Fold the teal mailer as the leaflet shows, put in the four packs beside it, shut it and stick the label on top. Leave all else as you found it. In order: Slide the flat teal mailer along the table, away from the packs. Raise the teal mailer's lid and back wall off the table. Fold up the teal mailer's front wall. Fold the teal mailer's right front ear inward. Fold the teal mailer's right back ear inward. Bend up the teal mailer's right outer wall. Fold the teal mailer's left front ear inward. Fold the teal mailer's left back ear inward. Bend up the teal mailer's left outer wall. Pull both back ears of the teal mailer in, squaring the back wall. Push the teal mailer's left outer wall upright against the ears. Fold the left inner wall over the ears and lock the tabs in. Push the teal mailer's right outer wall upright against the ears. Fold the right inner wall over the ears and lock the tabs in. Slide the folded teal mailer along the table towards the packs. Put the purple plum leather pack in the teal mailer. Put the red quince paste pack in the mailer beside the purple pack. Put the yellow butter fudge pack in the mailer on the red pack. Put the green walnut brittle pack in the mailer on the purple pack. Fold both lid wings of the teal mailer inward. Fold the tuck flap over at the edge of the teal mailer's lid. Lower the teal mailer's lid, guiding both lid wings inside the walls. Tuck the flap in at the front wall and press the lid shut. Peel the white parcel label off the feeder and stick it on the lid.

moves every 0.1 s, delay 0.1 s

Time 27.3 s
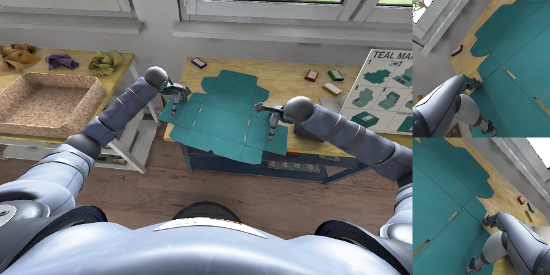C559 R570631342503600491524508597096t515488623i520598626m504605626r487607622l472604602e625585270 L470632374492599493463491407096t515512623i521396625m504395625r488393622l472396602e411599299 E503559

Lm500502501
hold
hold
Ri501496501 Lm500497500
Lm500494499
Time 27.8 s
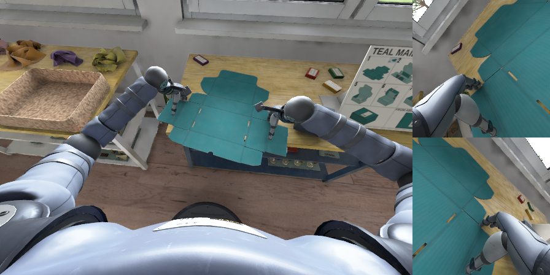C559 R570631342503600491524508597096t515488623i520594627m504606626r487607622l472604602e625585269 L470632374492599493463491407096t515512623i521396625m504400626r488393622l472396602e411599298 E503559

Ri501498501 Lm500493499
Ri501500500 Lm499492499
Ri501502499 Lm499492499
Ri501503499
Ri501504499 Lm500495500
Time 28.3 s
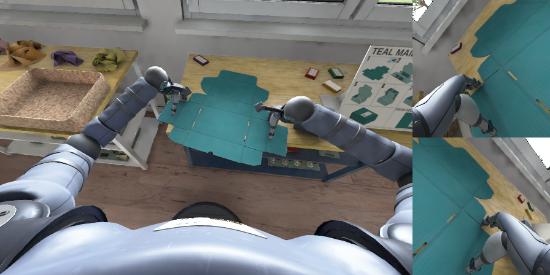C559 R570631342503600491524508597096t515488623i520595627m504606626r487607622l472604602e625585269 L470632374492599493464491407096t515512623i521396625m504393625r488393622l472396602e411599299 E503559

R499501502500500500500i501502500 L499501500500500500500m500496500
R496503502499498500500i501502500 L494502496499498500500
R492504501497496500500i501504499 L488503489499496500500
R487505498497494500500i501507498 L481503479499494500500m499501500
R484506497497492500500i502507498 L477503471498492501500i500498499m499503501
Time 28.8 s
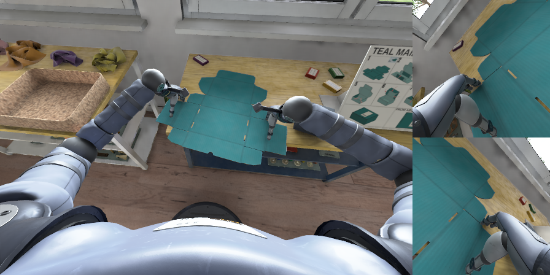C559 R568631342503600491521508597096t515488623i520600626m504606626r487607622l472604602e624585270 L467632370492599493467491406096t515512623i521396625m504388624r488393622l472396602e408600296 E503559

R484506496497491500500 L477503467498492501500m500505501
R485503496498491500500i502501499 L479502467498492500500i500497499m500506502
R487497497498492500500m501499500 L482496473498493500500m500507502
R491489500498494501500i501499500 L486488482499494501500m500504501
R497483503i500499501 L492482492
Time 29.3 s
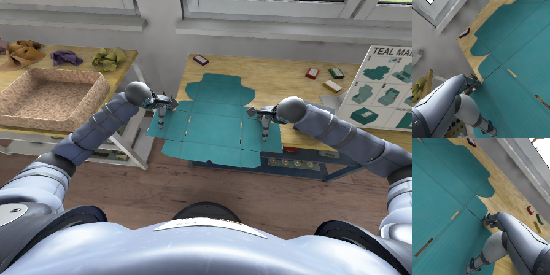C559 R561631340505599490507510599096t515488623i522606623m504606625r487607622l472604602e622586272 L456631354493599491480490402096t515512623i521394624m504394626r488393622l472396602e396601284 E503559

R501482503499499500500i499499501 L496481499499499500500i500501500m500500499
R501489502i499499501 L498488502
Ri499500500
hold
hold
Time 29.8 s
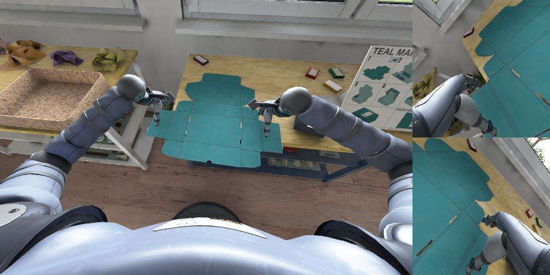C559 R560625341505599489505511599096t515488623i521605624m504606625r487607622l472604602e622584274 L454625354493599490482489402096t515512623i521394624m504394625r488393622l472396602e394598285 E503559

R501500503500500503500t500501500i500499500m500499500r500498500l500498501 L505500498502502502500
R503499508500501506500t500506502i500497501m500498501 L510501495505505504500
R505499514499503510500t500502500i500499500m500498500r500498500 L515501492508509507500
R507498520499504514500t500501500m500498500 L519502490509511510500
R508497524499504517500 L522502488510512511500
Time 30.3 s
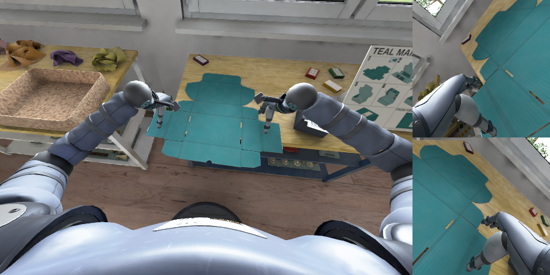C559 R562624347490599488507513599096t515491624i521600626m504604625r488604622l472602603e623584273 L460625351483598502472497404096t515512623i521394624m504394625r488393622l472396602e396600285 E503559

R509497526499505519500t500499500 L522502488511512511500
R509497526499505519500 L521503488511512510500
R508497526499505519500 L521503489510513510500
R507497526499505519500 L521503489510513510500
R508498526499505519500e496503504 L521503488510512511500
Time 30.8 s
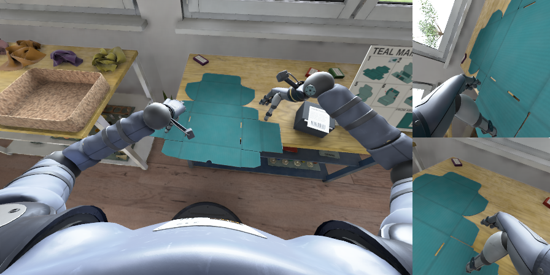C559 R565622361456589488510519598096t515490624i521599626m504604625r488604622l472602603e622585272 L471626346467591527450508414096t515512623i521394624m504394625r488393622l472396602e400603286 E503559

R508499525499505518500 L521503488510512511500
R508499525499505518500 L521503488511513510500
R507499525498505519500 L520503488511513510500e507503503
R507499526498505519500 L520504488510512511500e508503504
R507499526499506519500 L520503489510512511500e509503504
